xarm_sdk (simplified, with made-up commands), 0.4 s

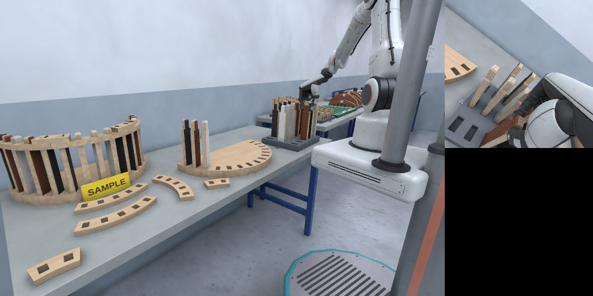R 583 -249 196, 1 0 -100, 97 25 1, 6, tips 21 46 176, 23 85 178, 9 62 98, -14 57 88, -30 57 79. Base. Camera -341 849 402, 83 -47 -31, -50 -87 -2
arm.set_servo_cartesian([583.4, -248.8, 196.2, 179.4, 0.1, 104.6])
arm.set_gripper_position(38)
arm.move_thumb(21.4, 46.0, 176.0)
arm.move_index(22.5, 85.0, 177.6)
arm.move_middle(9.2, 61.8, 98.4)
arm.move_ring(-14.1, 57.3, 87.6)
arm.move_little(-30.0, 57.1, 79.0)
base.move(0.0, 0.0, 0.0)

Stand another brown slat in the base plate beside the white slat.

arm.set_servo_cartesian([582.6, -247.9, 222.2, 179.4, 0.1, 104.6])
arm.set_gripper_position(0)
arm.move_thumb(24.5, 71.2, 167.9)
arm.move_index(26.7, 60.5, 168.1)
arm.move_middle(9.3, 61.7, 91.8)
arm.move_ring(-13.9, 58.9, 81.3)
arm.move_little(-29.9, 58.5, 75.1)
base.move(0.0, 0.3, 0.0)
